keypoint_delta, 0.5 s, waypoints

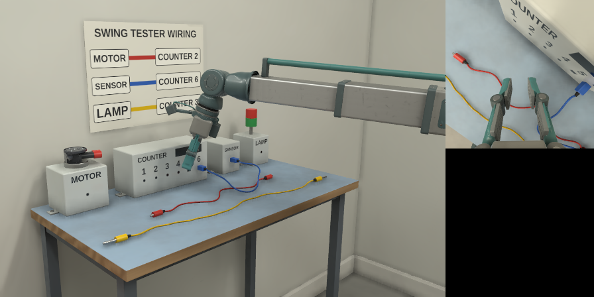R -91 327 1219, -34 94 3, 8 0 100, 26. Base. Camera 426, 0 23 97, 100 0 0

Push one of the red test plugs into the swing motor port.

R450513424539499458484499444 B500500500
